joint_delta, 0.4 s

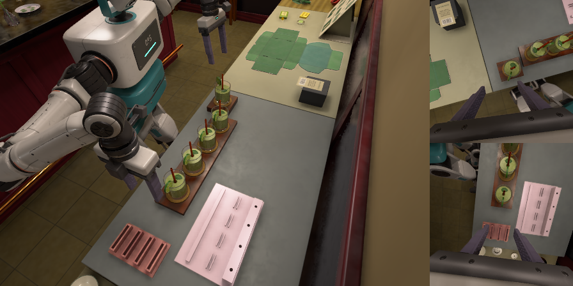R joints 108 94 -80 110 -81 116 -59, 310 -483 228, 0 0 -100, 98 -22 0, 70. L joints 119 56 -93 130 108 -90 55, 354 186 223, 16 -6 -98, -35 -94 0, 92. Torso joints 325. Camera 563 -727 760, -16 62 -77, 97 22 -3

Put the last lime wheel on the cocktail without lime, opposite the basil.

R160514838466509495460500 L507499498497505499498500 T497
